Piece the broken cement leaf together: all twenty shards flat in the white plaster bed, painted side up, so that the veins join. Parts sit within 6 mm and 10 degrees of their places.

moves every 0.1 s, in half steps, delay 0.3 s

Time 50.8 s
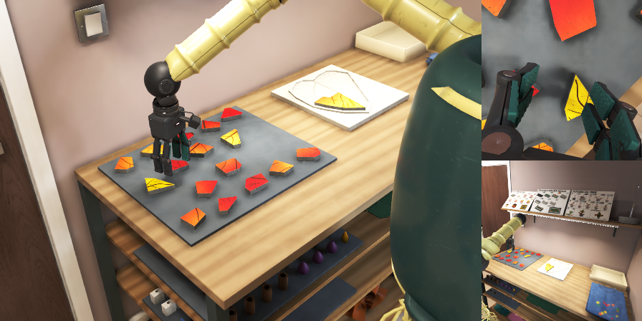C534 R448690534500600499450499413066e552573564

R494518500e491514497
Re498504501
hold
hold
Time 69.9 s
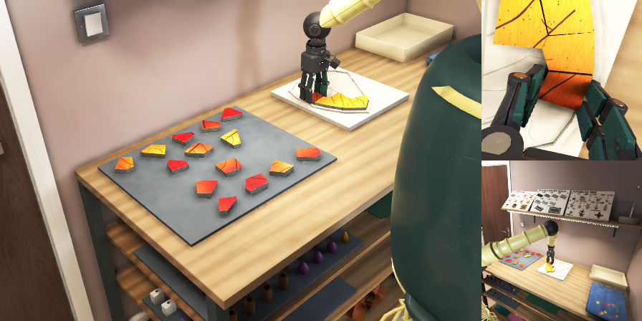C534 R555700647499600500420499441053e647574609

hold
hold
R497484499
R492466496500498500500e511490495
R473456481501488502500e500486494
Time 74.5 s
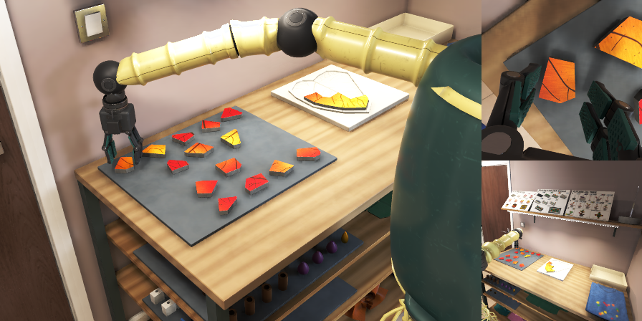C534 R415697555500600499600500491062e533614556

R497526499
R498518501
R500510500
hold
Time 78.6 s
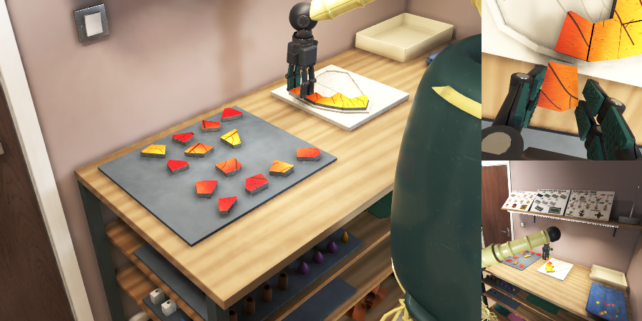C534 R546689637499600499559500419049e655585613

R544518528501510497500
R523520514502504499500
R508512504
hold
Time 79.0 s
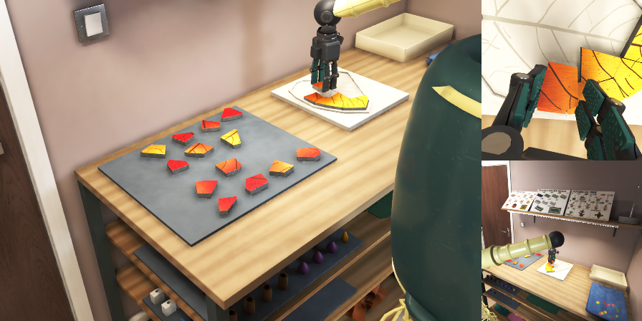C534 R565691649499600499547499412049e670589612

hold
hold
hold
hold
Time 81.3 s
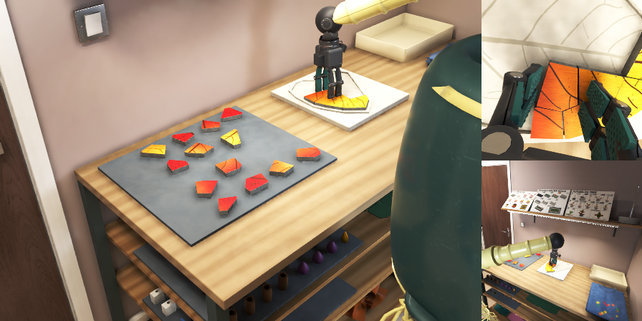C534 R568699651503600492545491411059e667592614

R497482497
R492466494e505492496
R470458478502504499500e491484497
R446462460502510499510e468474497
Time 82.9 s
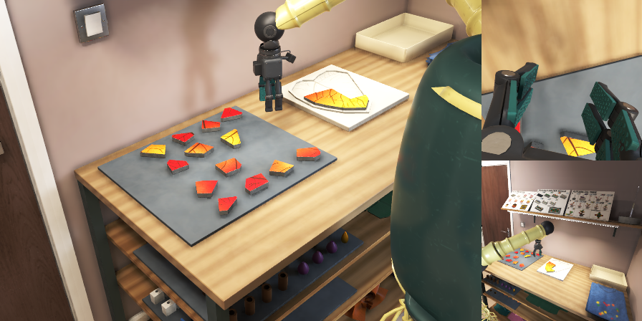C534 R518689614501600495518495402068e625578609

R395498425503516503500e400496460
R397500423503518501500e398500454
R399506424503518501500e399506452
R403508429503516501500e405510450
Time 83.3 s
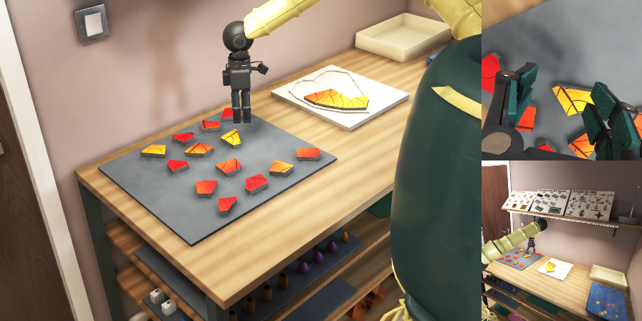C534 R492689596500600497504497400068e602576602

R416514438503514501500e417514454
R435524451503512501500e434518462
R460528471501508502500
R481530487501504502500
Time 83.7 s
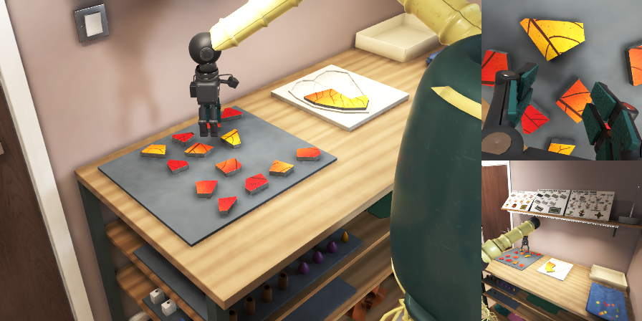C534 R473690581500600498492498400068e580577592

R495518497
hold
hold
hold
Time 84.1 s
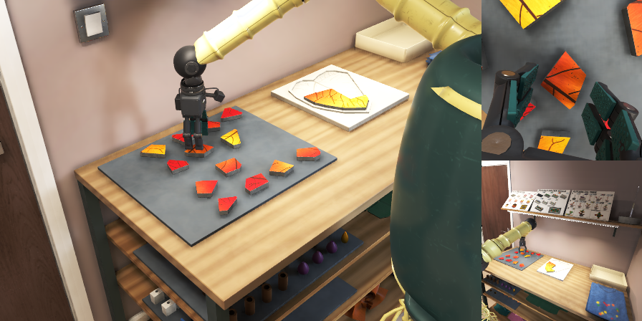C534 R463697574500600499486499401068e569581586

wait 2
R502500499
R503500501
hold
R500500500
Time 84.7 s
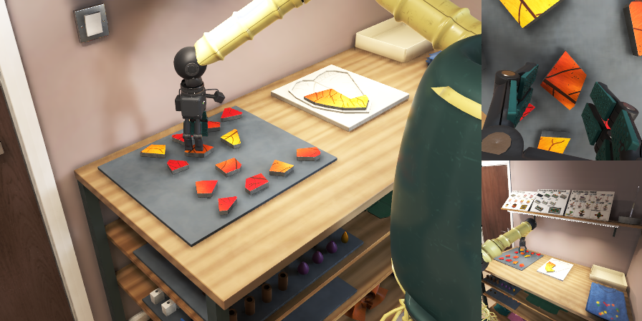C534 R463697574499600499486499401068e569581586

hold
hold
R500514500
R500528500
R499530498
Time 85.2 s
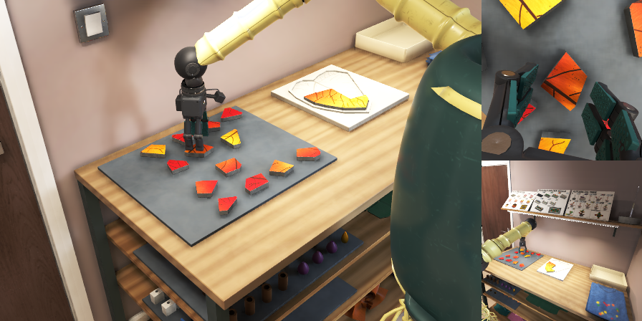C534 R463697574499600499486499401068e569581586

R499522498
R502512499
hold
hold
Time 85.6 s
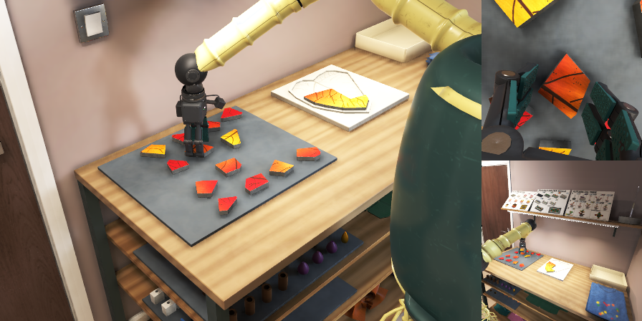C534 R463702574499600499486499401068e568584586

R500500500500500500479
hold
hold
hold
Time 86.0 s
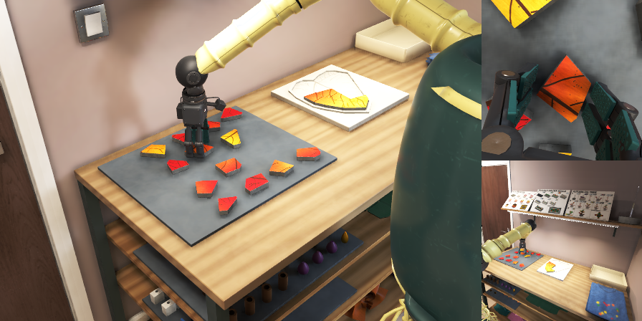C534 R463703574499600499486499401068e567584586

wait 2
R500482500e508498506
R503462503e517486507
R519448515500496500500
R541446531500490500500
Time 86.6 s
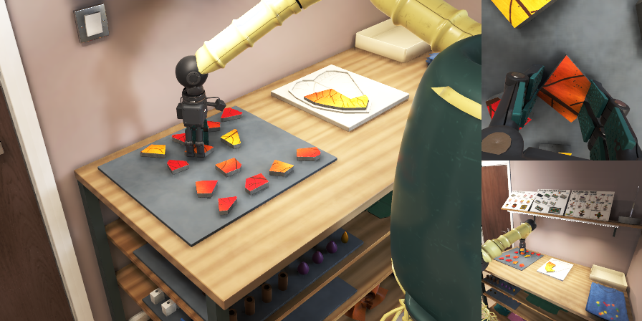C534 R463703574499600499486499401055e567584586

R569458554500484500500
R591476570498476501500e596484552
R600488580497472499500e604498558
R603494581499470498500e604502554
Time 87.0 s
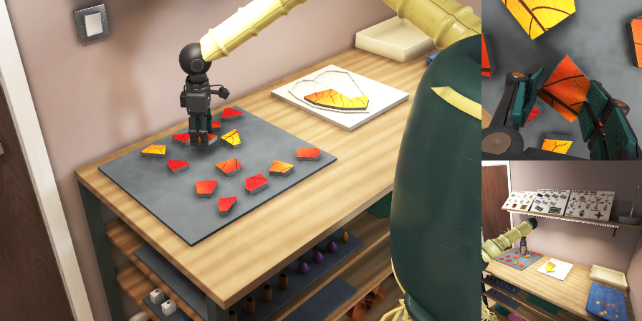C534 R468693578499600500489500401055e574579589

R602496580501470497500e602502546
R602498580501470497500e603506542
R603500581500470500500e604510537
R603502581500470500500e604512533
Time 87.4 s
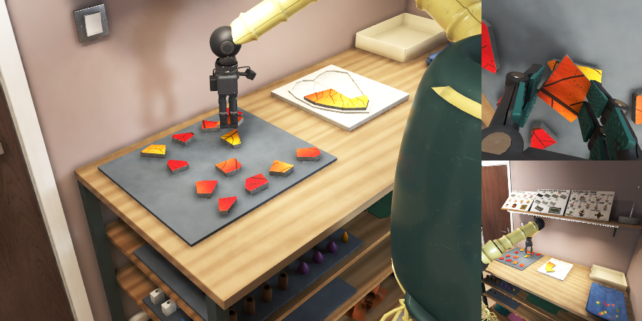C534 R486690592499600499506499400055e596577600

R600500580499470498500e602512527
R600498580501470497500e601516523
R600498580502470499500e602520519
R602500580500470500500e601522515
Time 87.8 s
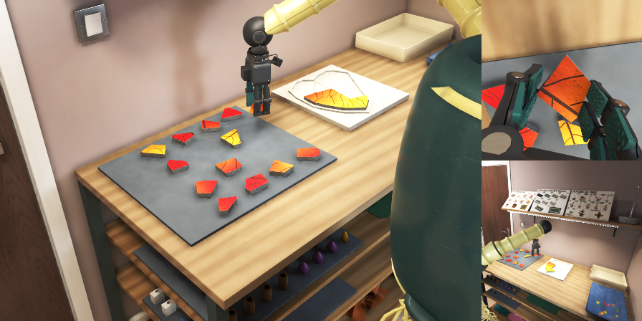C534 R511690612498600499532500405055e619578608

R602500580499470498500e597522510
R600498580501470497500e592522505
R600498580502470499500e590526501
R600498580502470499500e588530500
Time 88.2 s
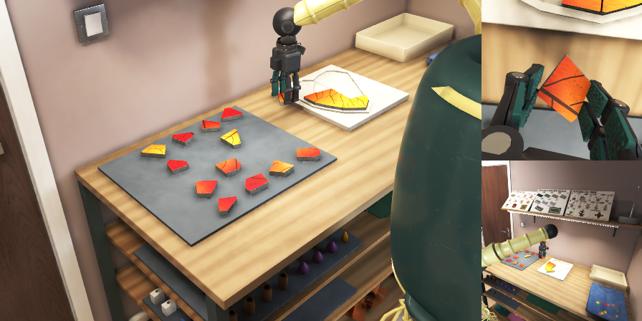C534 R530690628498600499550500414055e642583613

R600502580500470500500
R595504577499470498500
R581508567501474497500
R567510555502478499500e545526497
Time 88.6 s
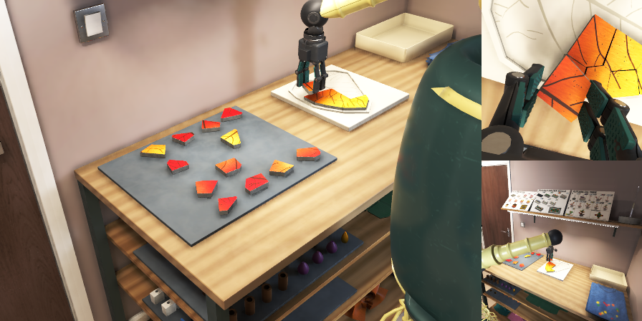C534 R555690648499600499571500429055e663589613

R544516535502486499500
R524520518502494499500
R506514506
hold
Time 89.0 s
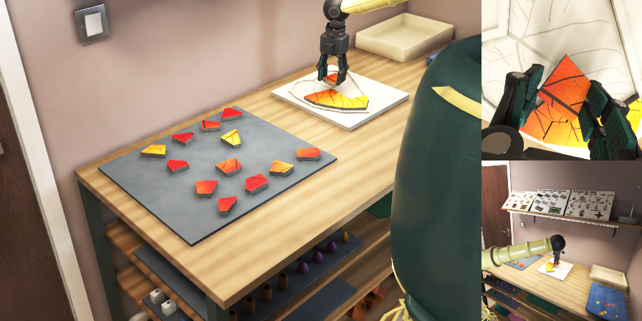C534 R573692663499600499584500445055e676594612

hold
hold
hold
hold
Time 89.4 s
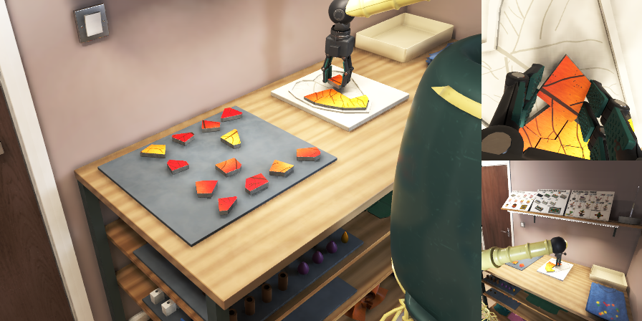C534 R577695665499600499585500447055e677596612

hold
R499496496
hold
hold
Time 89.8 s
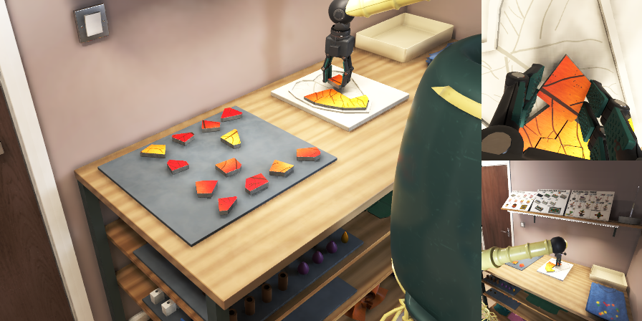C534 R577695665499600499585501447055e677596612

hold
R497504499
R499510496500498500500
R499512496
R499510498
R497508499
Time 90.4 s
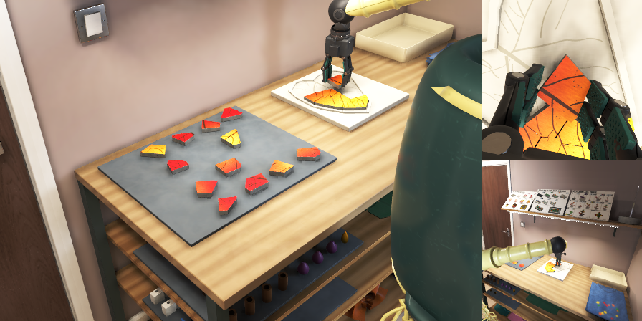C534 R576695665499600499585501447055e677596612

R495508497
R495510497
R499510496
R501508497
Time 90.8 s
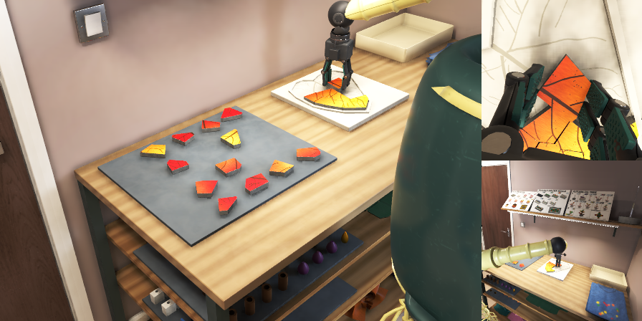C534 R576698665499600499585500448055e676597613

R499504498500500500510
R499502498499500498508
hold
R500498500
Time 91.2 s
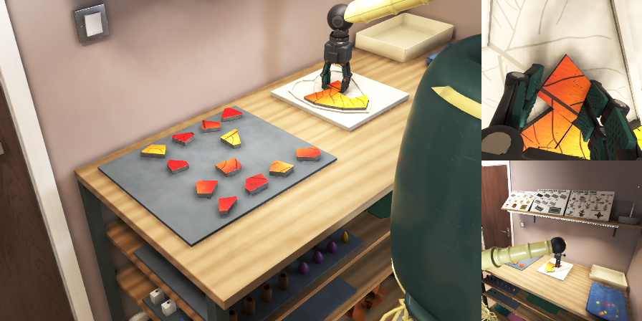C534 R576700664499600499585501448055e675597613

hold
hold
hold
R499484498
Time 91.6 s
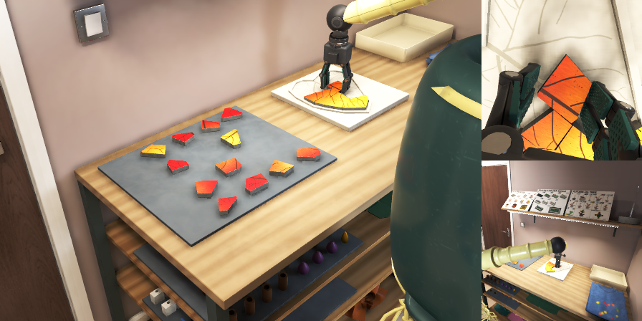C534 R576701664500600499585500448064e675597613

R494466495501504502500
R477454480501518502500e499484496
R457454461500532500503e482474497
R434466443499548498500e460466500
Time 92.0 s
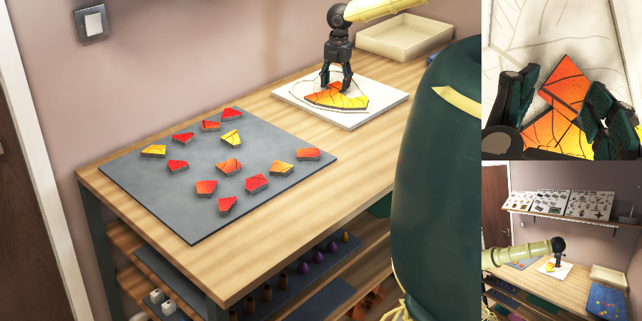C534 R576699664500600499585500448064e675597613

R418476431500562500500e440462502
R409486423500568500500e432464502
R409492423500570500500e423466501
R411498421500570500500e418466498
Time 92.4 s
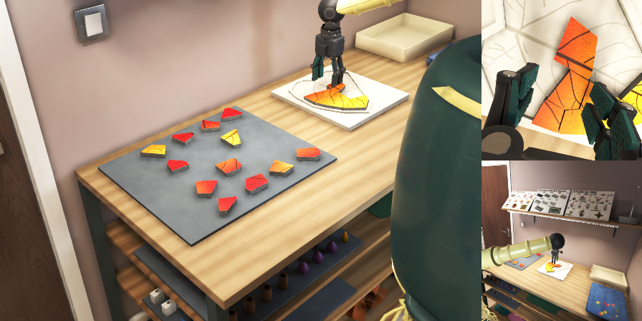C534 R565690655499600499567500425067e671591613

R411498423500568500500e415468495
R411498421500568500500e409466490
R409498421499568503500e405466485
R409498423499568503500e404466481
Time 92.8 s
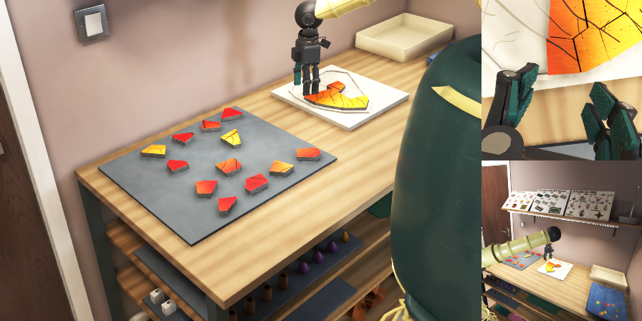C534 R548689641500600500527500404067e655583612

R411500423500570500500e403470478
R411500423500570500500e399470472
R409500423501568502500e400470466
R410498425499568503500e400472462
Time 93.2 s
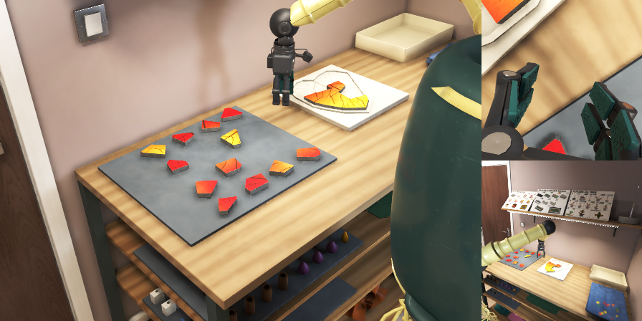C534 R526689622500600500469500405067e634575609

R412500425498570501500e399476458
R412504425500570500500e399478452
R414508426501566502500e401484449
R426516437501560502500e414490453
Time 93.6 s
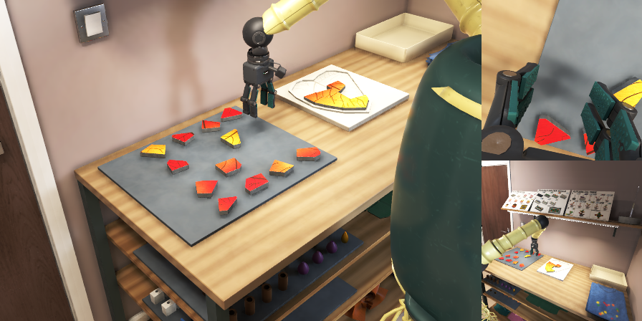C534 R506689605500600500426500433067e611569602

R443520451501550502500e429498461
R466528471499532503500e453508477
R486528488499514503500e476510491
R497516497e491508499
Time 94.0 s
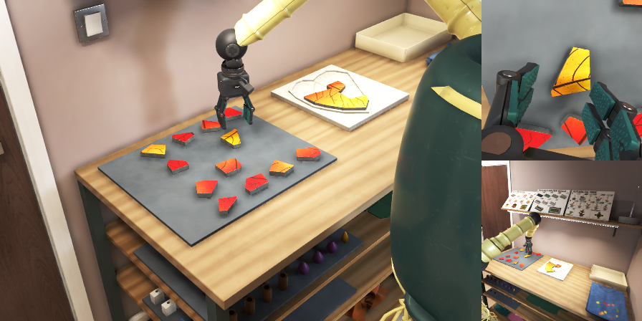C534 R490691591500600500405500470067e590565591

R499504498e498502501
R499498498500500500500e501500502
hold
R500502500
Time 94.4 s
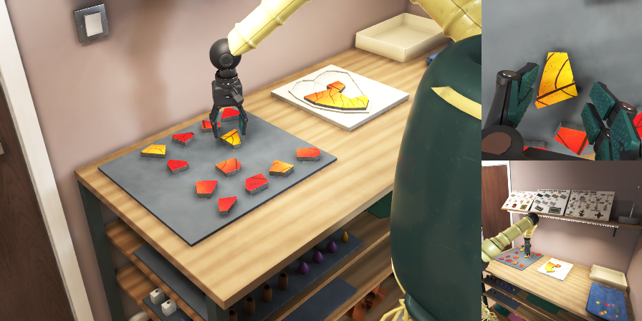C534 R486697587499600500401499485067e583567588

R503514501
R503524501
R500526500
R498520501
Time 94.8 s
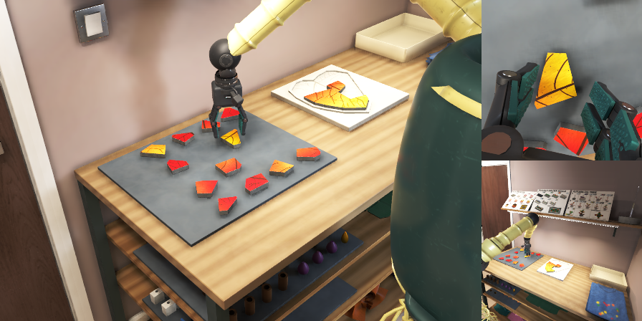C534 R485697587499600500401499485067e582567588

R499510498
hold
R502500499
R500500500500500500479
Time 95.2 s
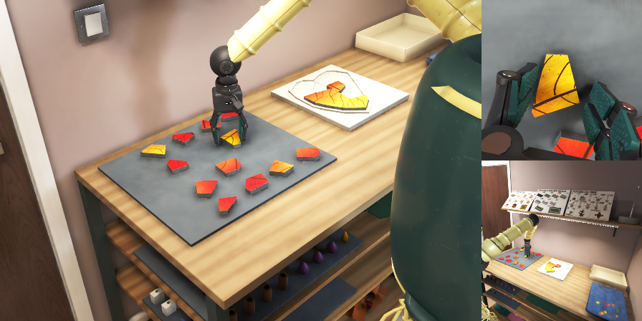C534 R486702587500600500401500485067e581570588

R500500500
hold
hold
hold
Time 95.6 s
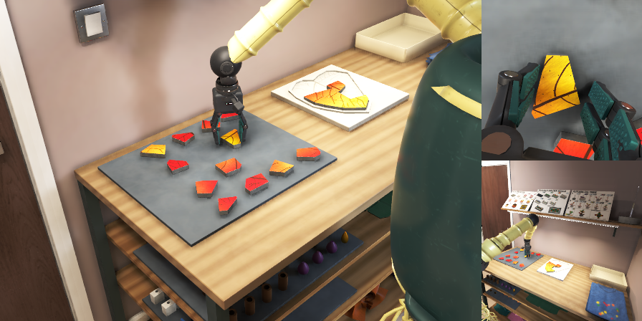C534 R486702587499600500401499485057e580570588

hold
hold
hold
R502500499
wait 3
R500482500
R505464503e520484502
R523448512500496500500e541476510
R546446528500488500500e562470519
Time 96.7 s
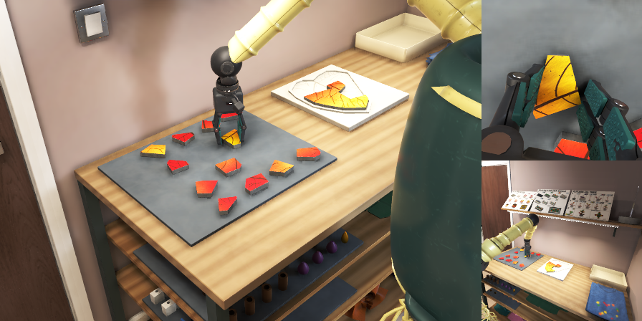C534 R486702587499600500401499485054e581570588

R577456545500476500500e587476532
R600474559499466498500e607488542
R610488565499462498500e615500546
R612496566499460498500e619506545
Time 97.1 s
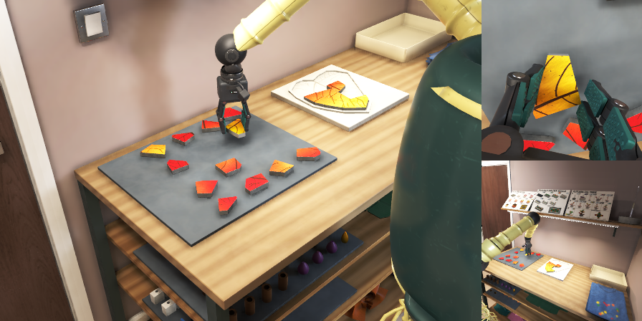C534 R489694589499600500402499483054e589564590

R614498565499458498500e619512541
R614498565500456500500e621516534
R612500566500456500500e622520529
R612500566499458498500e620524524
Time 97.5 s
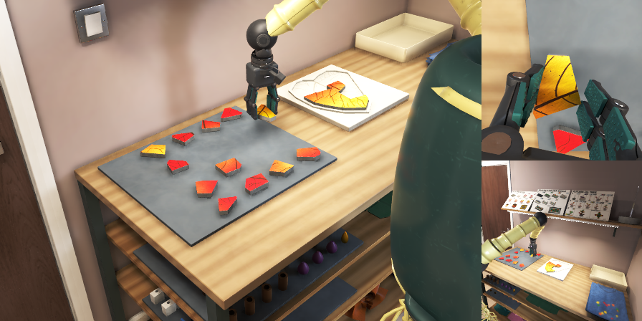C534 R514689604499600500411499455054e614563600

R612500566499458498500e620526517
R612500566502458499500e621530511
R612498566502458499500e621534505
R612500566499458498500e615538500
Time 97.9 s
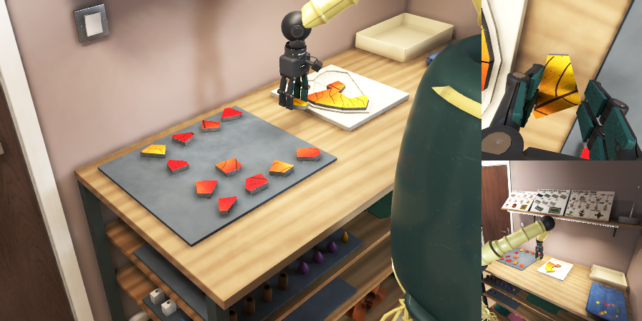C534 R538689618499600499430499428054e641568606

R610502566499456498500e611540495
R608504565501458497500e602540492
R595508557501462497500e587538490
R577512545500468500500e567536492
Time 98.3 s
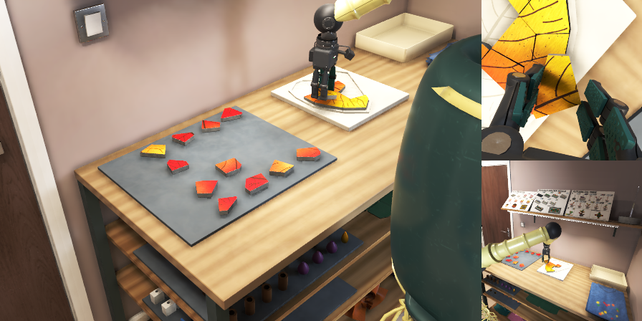C534 R563689633498600499456498410054e668575608

R549518531502480499500e541528496
R526520517501492497500
R510514505
hold
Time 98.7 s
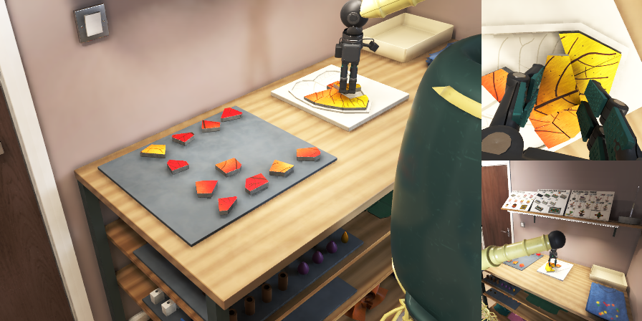C534 R584691645498600499484498401054e687584606

hold
hold
hold
hold
